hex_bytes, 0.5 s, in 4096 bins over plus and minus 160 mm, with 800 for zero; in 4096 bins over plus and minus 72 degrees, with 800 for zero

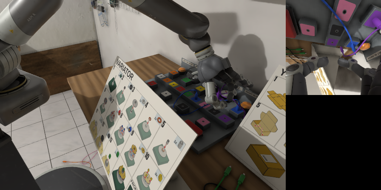R 275 415 550, 43 82 -38, 71 -5 70, 22, tips 0 -24 158, 30 124 157, 0 21 160, -30 118 163. Base. Camera 1384, -2 56 83, 100 4 0

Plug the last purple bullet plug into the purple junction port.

72991788D6C082285CDB38008008008008008008008008008008107F6800800800
